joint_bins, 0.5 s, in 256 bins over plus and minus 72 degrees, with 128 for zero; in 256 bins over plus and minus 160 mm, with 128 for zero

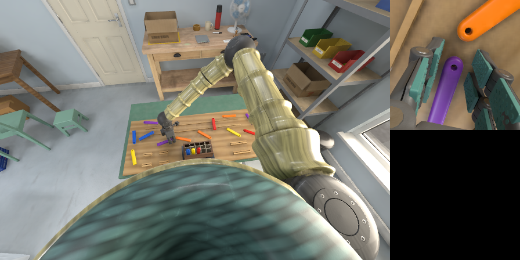R joints 96 14 45 105 -96 -47 -8, 611 26 31, 0 0 -100, -99 -16 0, 36. Torso joints 834. Base. Head -15 57. Camera 119 -19 849, 53 -14 -83, -26 -97 0

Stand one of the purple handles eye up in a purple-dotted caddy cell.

128 128 128 128 129 128 127 1 124 128 128 128 128 128
